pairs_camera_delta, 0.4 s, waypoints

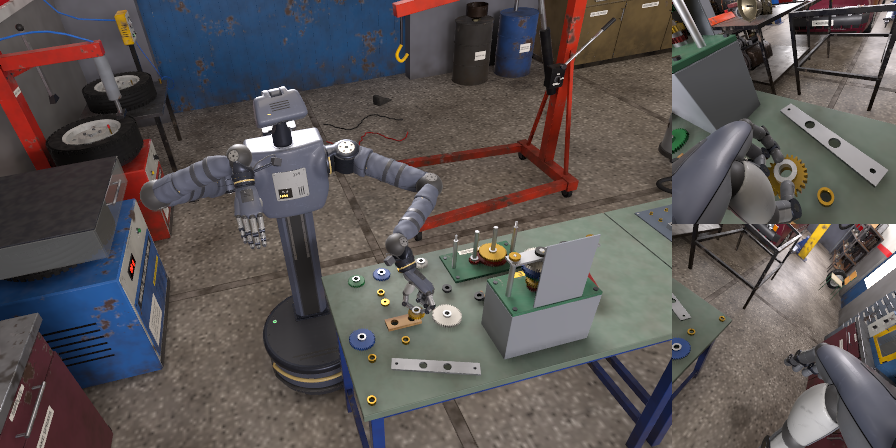R -221 21 1376, 9 79 60, 21 57 -79, 96, tips 15 -12 123, 21 106 124, 4 106 125, -13 107 122, -28 104 102. L 254 278 1485, -12 96 23, -88 -22 43, 13, tips 18 -28 107, 18 -65 108, 6 -45 62, -10 -43 56, -22 -42 51. Base. Camera 1230, -9 -80 -60

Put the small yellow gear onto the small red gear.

R: position x=+0 y=+0 z=+0 rotation rx=-0.1 ry=+0.0 rz=+0.0 | L: position x=+90 y=-107 z=+59 rotation rx=+0.2 ry=-1.9 rz=-1.2 grip=-13 thumb thumb_x=+1 thumb_y=-7 thumb_z=-3 index index_x=+2 index_y=+10 index_z=-4 middle middle_x=+0 middle_y=+0 middle_z=+0 ring ring_x=+0 ring_y=+0 ring_z=+0 little little_x=+1 little_y=+1 little_z=+1 | base forward=+0 left=+0 turn_left=+0.0
